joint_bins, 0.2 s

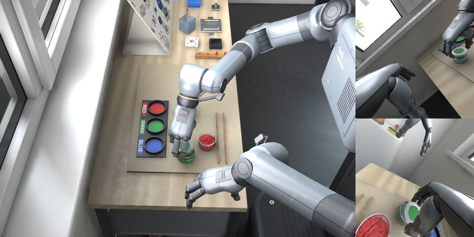R joints 37 37 -44 109 60 -65 -9, 537 -4 825, 1 2 -100, 37 93 3, 52, tips 14 8 123, 26 76 125, 6 77 124, -14 43 56. L joints 54 98 -57 129 -114 53 -127, 469 218 912, 1 0 -100, -100 9 -1, 96, tips 17 13 122, 29 -106 123, 6 -107 125, -18 -107 121. Torso joints 589. Camera 565 736 1818, -1 -65 -76, -100 1 0

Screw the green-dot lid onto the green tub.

108 112 124 141 41 110 229 98 128 128 128 128 128 128 128 128 128 128 128 128 128 128 128 128 128 128 128 255 128 128 128 128 128 128 128 128 128 128 128 128 129
